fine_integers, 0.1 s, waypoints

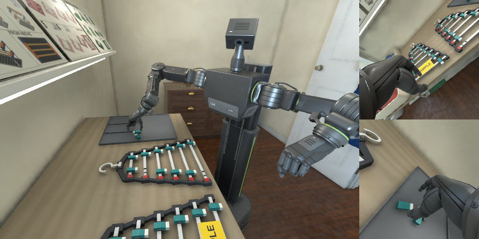R 482 -322 61, 2 0 -100, 90 -44 2, 37, tips 13 5 105, 13 73 105, 6 37 62, -9 34 55, -18 33 50. L 382 413 224, 0 0 -100, -86 50 0, 14, tips 12 -21 105, 13 -58 105, 6 -36 62, -8 -34 55, -18 -33 50. Base. Camera 823 479 523, -59 -69 -42, -77 63 4
48171,-32161,6126,26495,16574,292,3711,1257,524,10472,1251,7314,10545,565,3675,6173,-859,3397,5535,-1811,3253,4969,38154,41313,22367,-15638,27229,40,1365,1243,-2082,10456,1290,-5789,10540,564,-3626,6227,-833,-3354,5542,-1807,-3317,4967,0,0,0

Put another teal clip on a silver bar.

45660,-35618,5379,26580,16788,-13,3657,1314,621,10472,1253,7268,10546,567,3676,6183,-868,3476,5480,-1753,3255,4926,38173,41377,22346,-15536,27267,20,1439,1229,-2045,10455,1286,-5778,10537,559,-3620,6229,-836,-3357,5589,-1834,-3325,4828,-11,9,3
